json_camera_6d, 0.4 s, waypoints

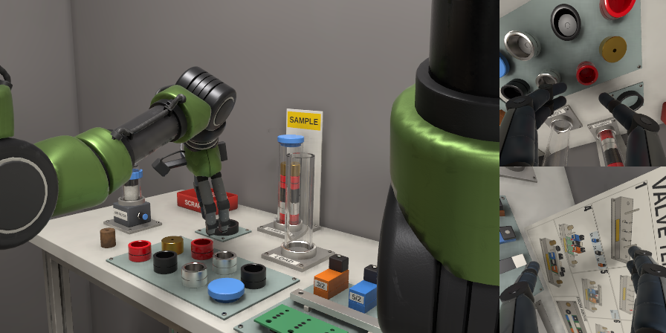R 282 30 666, 34 55 77, 63 -74 25, 126, tips 0 -75 146, 12 74 147, -12 74 147. L -68 91 860, 11 94 32, -34 -26 90, 47, tips 0 33 145, 12 -31 146, -12 -32 146. Camera 335, 0 -98 -20
{"right": {"position": [0.282, 0.030, 0.666], "rotation": [-0.702, -0.396, 0.592, 0.628, -0.736, 0.252], "gripper": 0.126, "thumb": [0.000, -0.075, 0.146], "index": [0.012, 0.074, 0.147], "middle": [-0.012, 0.074, 0.147]}, "left": {"position": [-0.068, 0.091, 0.860], "rotation": [-0.934, 0.206, -0.292, -0.341, -0.263, 0.903], "gripper": 0.047, "thumb": [0.000, 0.033, 0.145], "index": [0.012, -0.031, 0.146], "middle": [-0.012, -0.032, 0.146]}}

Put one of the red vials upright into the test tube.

{"right": {"position": [0.282, 0.030, 0.666], "rotation": [-0.703, -0.397, 0.591, 0.628, -0.736, 0.252], "gripper": 0.126, "thumb": [0.000, -0.075, 0.146], "index": [0.012, 0.074, 0.147], "middle": [-0.012, 0.074, 0.147]}, "left": {"position": [-0.086, 0.104, 0.868], "rotation": [-0.967, 0.050, -0.251, -0.256, -0.201, 0.946], "gripper": 0.047, "thumb": [0.000, 0.033, 0.145], "index": [0.012, -0.032, 0.146], "middle": [-0.012, -0.032, 0.146]}}
